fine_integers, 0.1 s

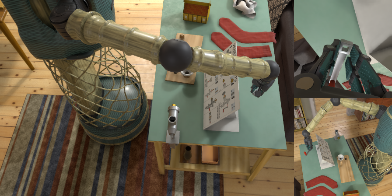R 924 -280 173, 4 18 -98, -77 63 9, 23. Base. Camera 569 -1109 1489, -13 50 -86, 99 9 -9
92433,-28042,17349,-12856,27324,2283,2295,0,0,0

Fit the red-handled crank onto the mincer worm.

91845,-33728,19117,-11352,27799,4045,34,14,0,5
